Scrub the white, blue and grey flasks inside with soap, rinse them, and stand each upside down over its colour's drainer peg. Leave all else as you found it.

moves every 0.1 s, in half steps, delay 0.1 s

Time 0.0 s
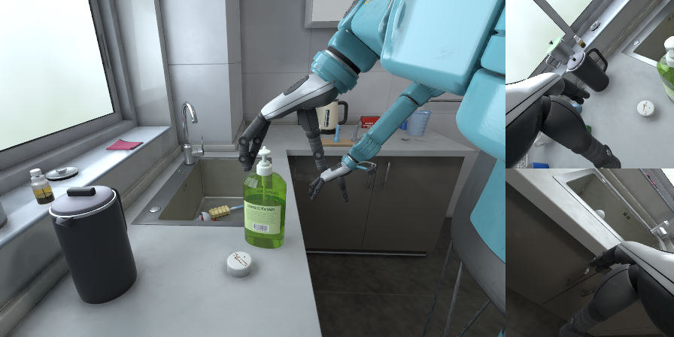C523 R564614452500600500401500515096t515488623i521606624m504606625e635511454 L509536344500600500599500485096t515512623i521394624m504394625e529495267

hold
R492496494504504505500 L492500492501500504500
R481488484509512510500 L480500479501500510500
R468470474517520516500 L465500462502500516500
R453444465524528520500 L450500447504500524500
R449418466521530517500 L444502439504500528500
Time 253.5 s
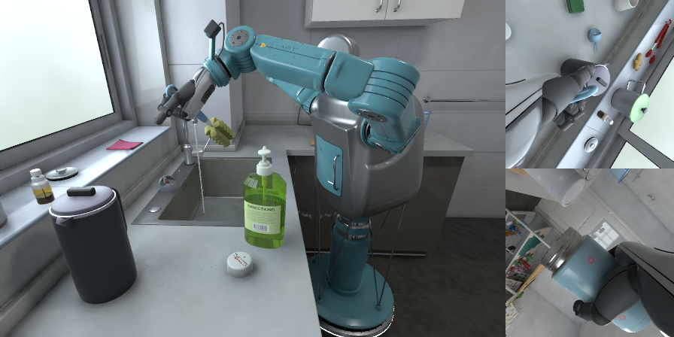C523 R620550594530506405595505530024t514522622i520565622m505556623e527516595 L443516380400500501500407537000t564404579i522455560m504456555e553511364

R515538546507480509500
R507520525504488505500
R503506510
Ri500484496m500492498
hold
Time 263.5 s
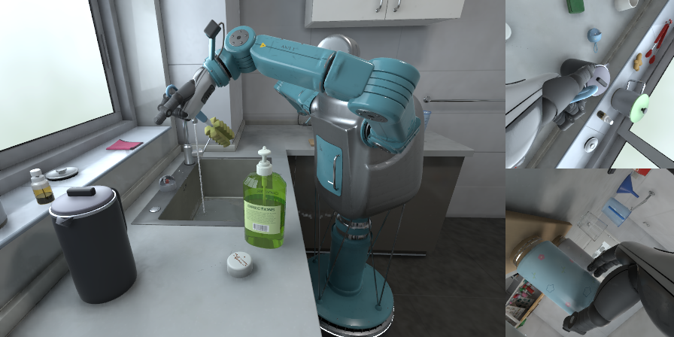C523 R615582618537514408592508538080t515499624i521594625m504594625e538531606 L443516380400500501500407537000t564404579i522455560m504456555e553511364

hold
hold
hold
hold
hold
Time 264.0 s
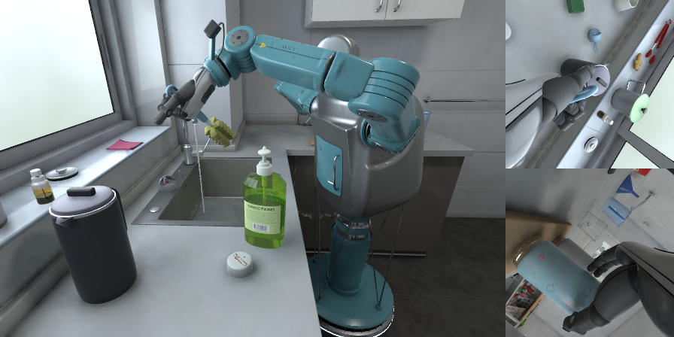C523 R615582618537514408592508538080t515499624i521594625m504594625e538531606 L443516380400500501500407537000t564404579i522455560m504456555e553511364

hold
hold
hold
hold
hold
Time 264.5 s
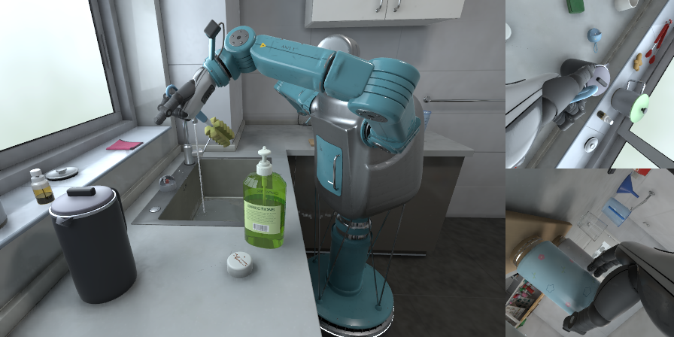C523 R615582618537514408592508538080t515499624i521594625m504594625e538531606 L443516380400500501500407537000t564404579i522455560m504456555e553511364

hold
hold
hold
hold
hold
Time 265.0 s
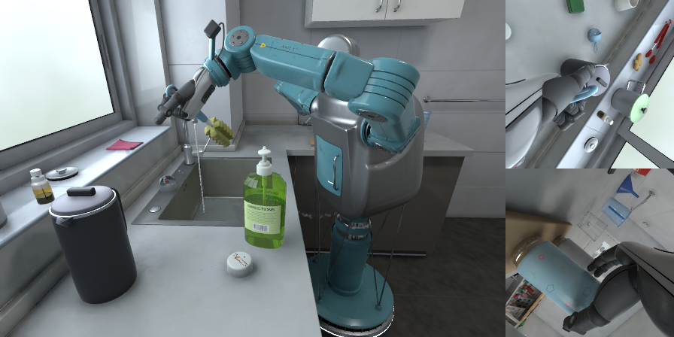C523 R615582618537514408592508538080t515499624i521594625m504594625e538531606 L443516380400500501500407537000t564404579i522455560m504456555e553511364

hold
hold
hold
hold
hold
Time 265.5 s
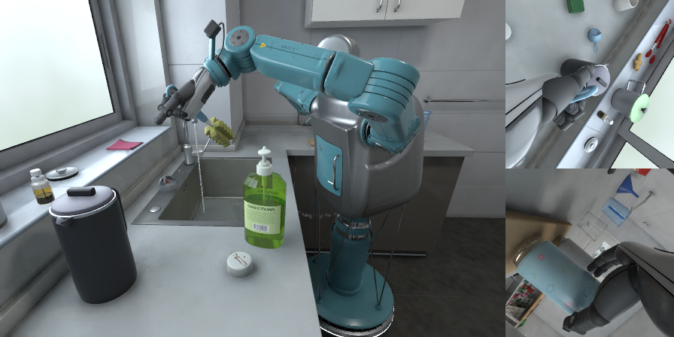C523 R615582618537514408592508538080t515499624i521594625m504594625e538531606 L443516380400500501500407537000t564404579i522455560m504456555e553511364

hold
hold
hold
hold
hold
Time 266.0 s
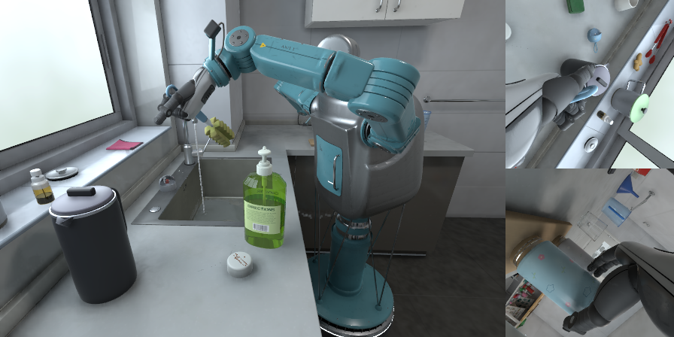C523 R615582618537514408592508538080t515499624i521594625m504594625e538531606 L443516380400500501500407537000t564404579i522455560m504456555e553511364

hold
hold
hold
hold
hold
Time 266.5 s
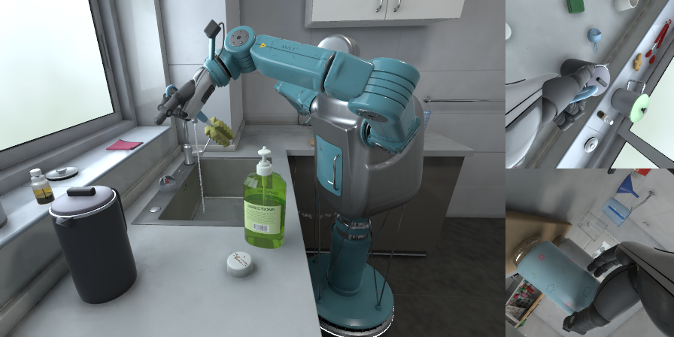C523 R615582618537514408592508538080t515499624i521594625m504594625e538531606 L443516380400500501500407537000t564404579i522455560m504456555e553511364

hold
hold
hold
hold
hold
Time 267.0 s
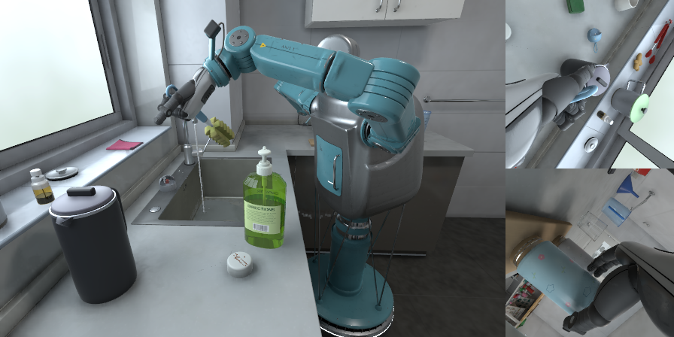C523 R615582618537514408592508538080t515499624i521594625m504594625e538531606 L443516380400500501500407537000t564404579i522455560m504456555e553511364

hold
hold
hold
hold
hold
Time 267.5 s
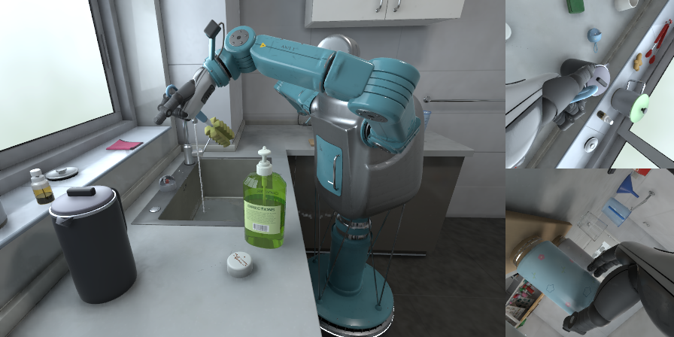C523 R615582618537514408592508538080t515499624i521594625m504594625e538531606 L443516380400500501500407537000t564404579i522455560m504456555e553511364

hold
hold
hold
hold
hold
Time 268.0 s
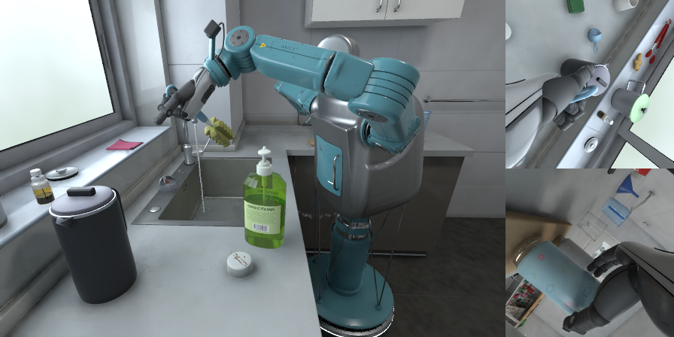C523 R615582618537514408592508538080t515499624i521594625m504594625e538531606 L443516380400500501500407537000t564404579i522455560m504456555e553511364

hold
hold
hold
hold
hold
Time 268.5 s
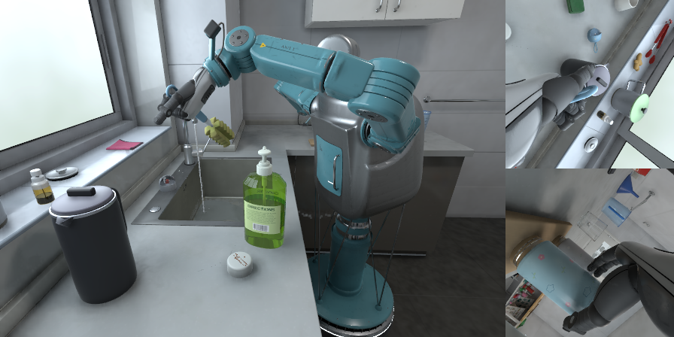C523 R615582618537514408592508538080t515499624i521594625m504594625e538531606 L443516380400500501500407537000t564404579i522455560m504456555e553511364

hold
hold
hold
hold
hold
